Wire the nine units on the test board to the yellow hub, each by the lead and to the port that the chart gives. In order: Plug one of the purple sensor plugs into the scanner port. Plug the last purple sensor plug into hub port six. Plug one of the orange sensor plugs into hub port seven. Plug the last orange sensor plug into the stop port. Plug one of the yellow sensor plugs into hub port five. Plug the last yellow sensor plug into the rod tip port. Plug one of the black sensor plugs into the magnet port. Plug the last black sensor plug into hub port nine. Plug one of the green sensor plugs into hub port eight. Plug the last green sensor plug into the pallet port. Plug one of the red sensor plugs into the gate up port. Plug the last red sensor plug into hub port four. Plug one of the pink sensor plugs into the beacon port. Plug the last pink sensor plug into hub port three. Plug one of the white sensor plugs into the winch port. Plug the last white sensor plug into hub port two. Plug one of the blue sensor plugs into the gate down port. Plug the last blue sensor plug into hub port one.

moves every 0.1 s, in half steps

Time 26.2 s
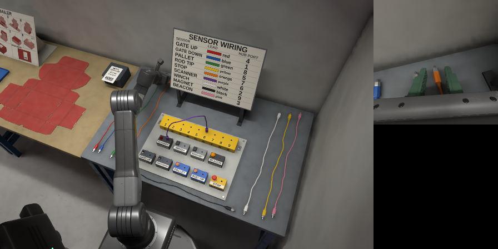C558 R454816533540567563584500446033e426728419

hold
hold
R502512499
R504526503
R505536504
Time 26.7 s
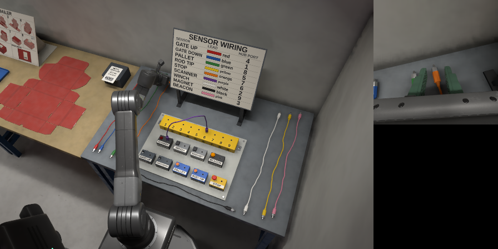C558 R454818533540567563584500446033e426730420

R504532503
R502526499
R501516497
R501508497
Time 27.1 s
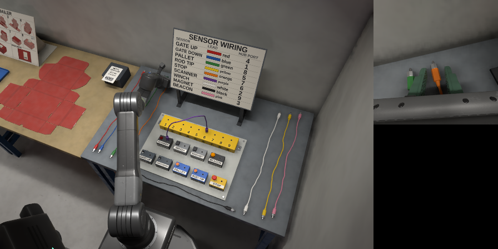C558 R455825534540567563584500446033e426735422

hold
hold
R501498497500500500467
hold
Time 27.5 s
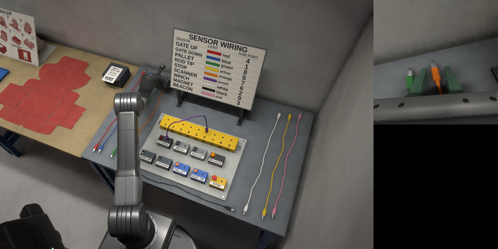C558 R455826534540567563584500446029e427735422

hold
hold
hold
hold
R498464492
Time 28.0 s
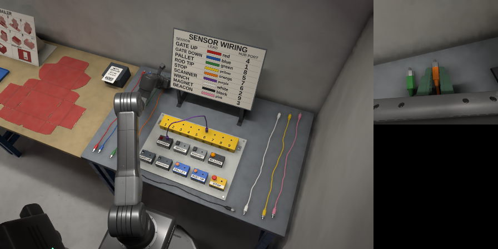C558 R455826534540567563584500446013e427735422

R494428485
R485390476
R476378465
R469370453
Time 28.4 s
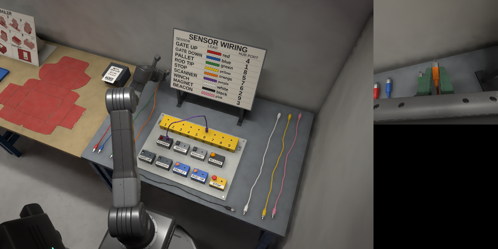C558 R452806530540567563585500447013e424719415

R467376441
R470384425501506506500
R480394410502516515500
R505412394502532529500
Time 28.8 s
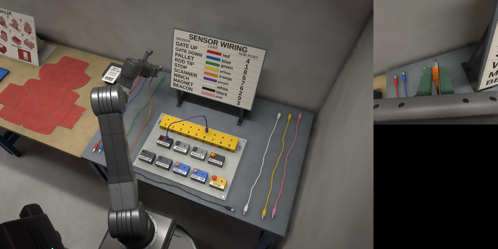C558 R445779512539569561580507440013e421698399

R534430385503546542500
R567450385504556548500
R586466391505560550500
R598478396501562547500
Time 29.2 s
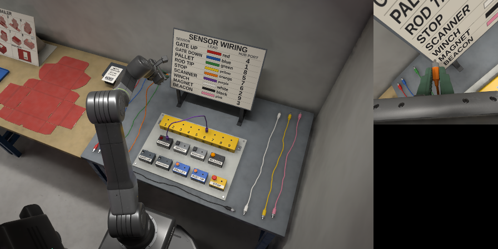C558 R460769489535580549544532416013e426683381

R603484397494560547500
R605492401489556550500
R607496404484552554500
R606500407481546561500
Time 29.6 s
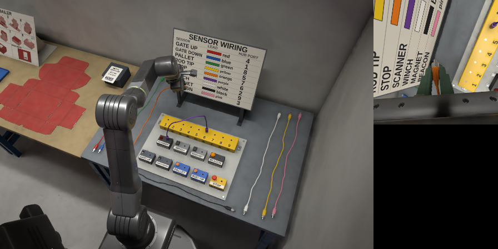C558 R482768469518594530495531405013e437678373

R602504407482540570500
R595510408485530584500
R589514409490522593500
R584528412500512591500
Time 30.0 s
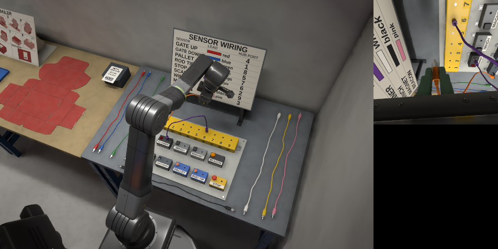C558 R501771450465591522464508407013e459682373

R576546414509506582500
R560576423509502557500
R544602439508500530500
R523612460
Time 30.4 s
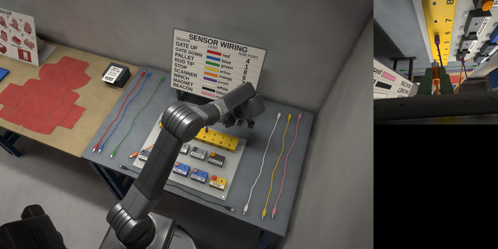C558 R513788436436572527461500408013e483695374

R512606477501500502500
R503590489
R502570495
R500538496
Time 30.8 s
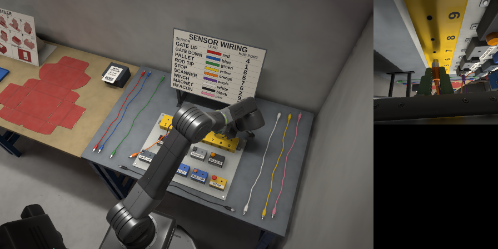C558 R514806434436572527461500408013e490704378

R498512497
hold
hold
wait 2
R496498500
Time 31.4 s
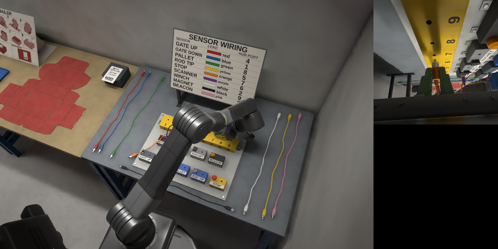C558 R514807433436572527461500408013e490704378

R494498501
hold
hold
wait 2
R497504499
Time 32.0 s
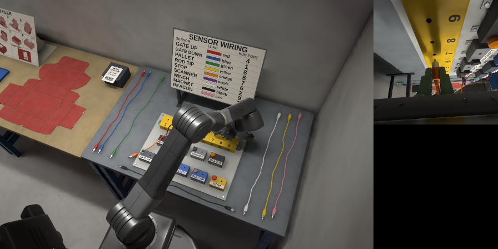C558 R514807434436572527461500408013e490704378

R497510499
R497514499
R497516499
R497516499
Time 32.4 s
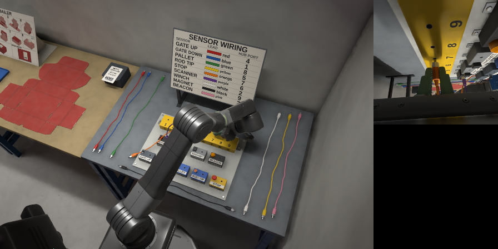C558 R514810434436572527461500408013e491706379

R496516497
R496520497
R496522497
R496518497497500499500
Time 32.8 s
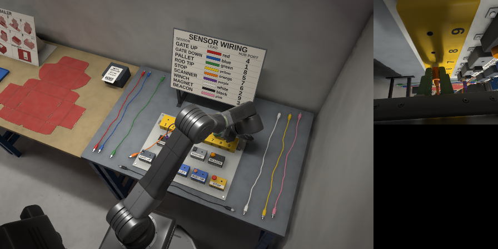C558 R514812434436571528461501408013e492707380

R496510497
R496502497
R496496497
R496494497
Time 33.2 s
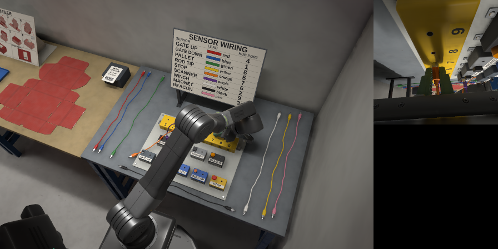C558 R514812434436572527461500408013e492707380

hold
hold
R496498497500500500500
hold
hold
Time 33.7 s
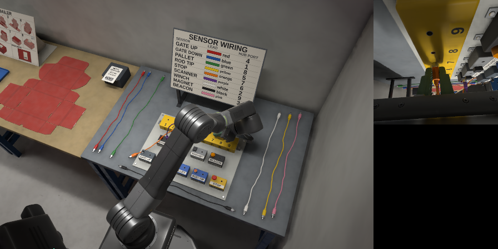C558 R514812434437572528461501408013e492707380

hold
R497498499500500500500
hold
hold
hold
R497498499500500500510
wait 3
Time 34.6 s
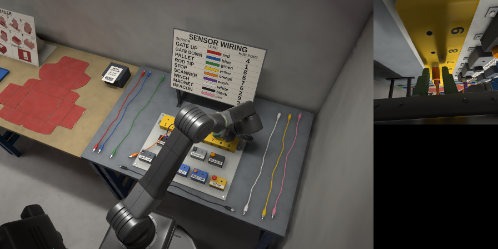C558 R513812434437572527461500408023e492707380

R503492496
R516468484500498500500
R529440470
R529414450498502501500
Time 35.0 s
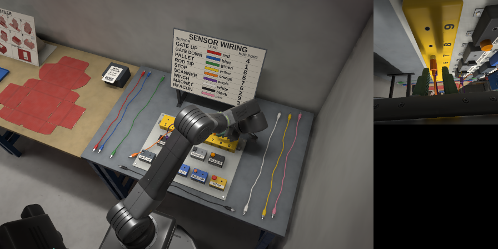C558 R518803430436572527461500408023e492704377

R515400432494506501500
R485396424485516502500
R451404424472530504503
R417420434459546504500
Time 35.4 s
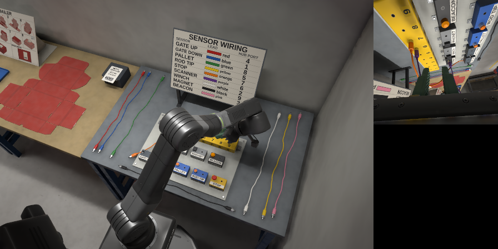C558 R513783414440575527446487417023e482688363

R395438446450558505505
R377456463448564506500
R367470475449564508500
R364482486454562507500
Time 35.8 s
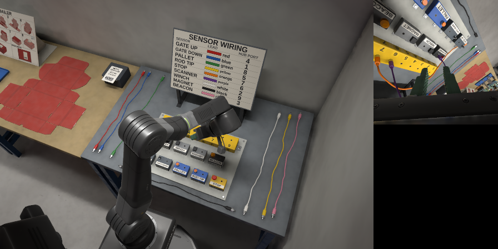C558 R491775408447581525420462453028e459673350

R364490493458560507504
R360500500461556508500
R361506506463554507500
R363514509463554507500
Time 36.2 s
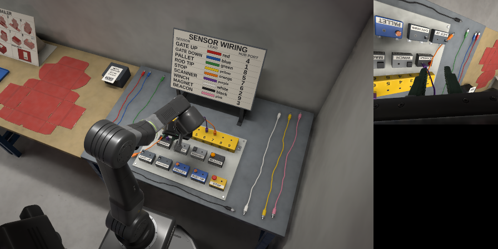C558 R458775408454586520413452508032e440666340

R364520511464556509503
R366528515462558510500
R370536517457562510500
R380548519452568508500
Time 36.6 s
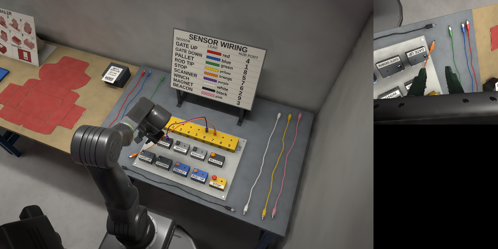C558 R434780410456589515427455552035e432665338

R393562518447572507500
R417582516443578504500
R442598514444578502500
R468610509454564500500
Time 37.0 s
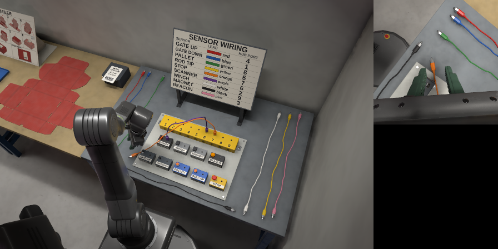C558 R415800414459591500475489596035e428670356

R489610504468544500500
R496588500483524498500
R493558499
R495526496
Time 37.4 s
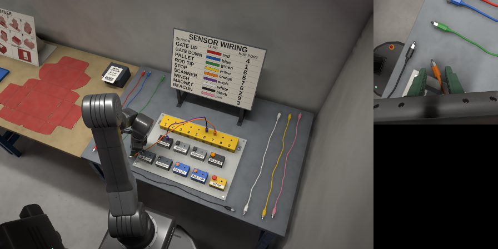C558 R413816414460591496490500600035e426679375

R498508497
hold
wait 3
R503498498
hold
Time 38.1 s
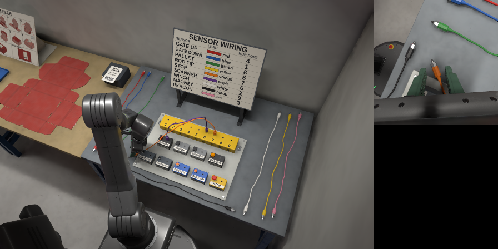C558 R413817414460591496490500600035e426679376

hold
hold
R497512499500500500493
R496526500
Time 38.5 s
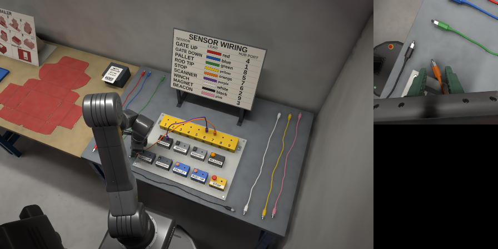C558 R413819414460591496490500600035e426680377

R496534500
R495534498
R496528497
R499518498
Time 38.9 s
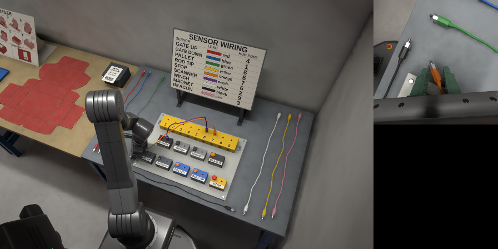C558 R412825414460591496490500600028e425684383

R502508499
hold
hold
R501498497500500500472
hold
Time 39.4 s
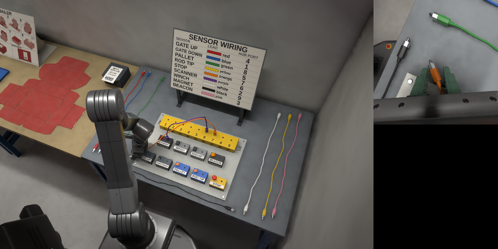C558 R412826414460591496490500600028e425685384

hold
hold
R499500498
hold
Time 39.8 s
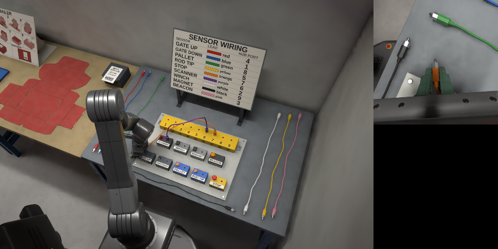C558 R412826414460591496490500599013e425685384

hold
hold
hold
R499474494
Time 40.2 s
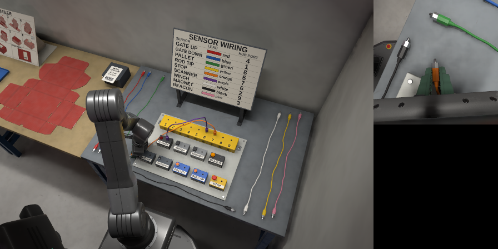C558 R412826414460591496490500599013e425685384

R498446488503496501500
R498416467517478502500
R508402448532456500500
R532410439545438498500
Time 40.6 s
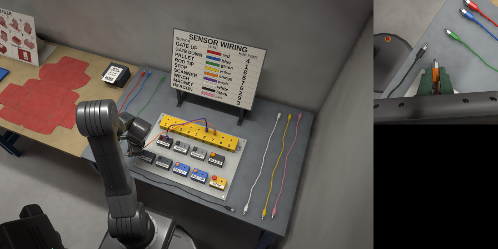C558 R412810408460591501474488596013e426674365

R559430442549428498500
R584448449548428496500
R601456455544434494500
R615464459540442494500
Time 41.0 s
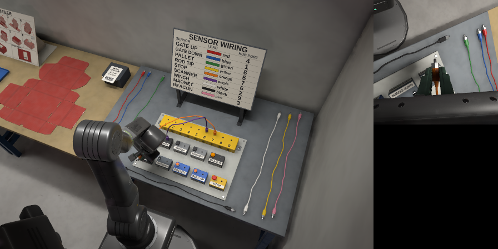C558 R431797396458590514429458556013e432666343

R623470462538448495500
R625476465538454495500
R627480469538456495500
R628484470539458497500
